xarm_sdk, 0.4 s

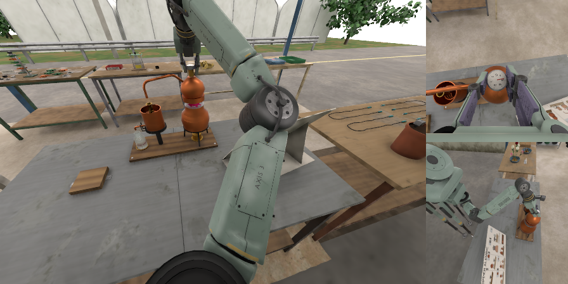R 883 -100 1183, 58 -9 -81, -15 -99 0, 34. Base. Head -15 40. Camera 239 -22 1325, 74 -20 -64, -26 -97 0
arm.set_servo_cartesian([883.1, -100.1, 1183.0, -179.7, -36.0, -8.9])
arm.set_gripper_position(241)
base.move(0.0, 0.0, 0.0)
head.move(-15.0, 40.0)

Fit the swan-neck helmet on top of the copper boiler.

arm.set_servo_cartesian([882.4, -100.3, 1157.0, -179.4, -35.9, -8.9])
arm.set_gripper_position(0)
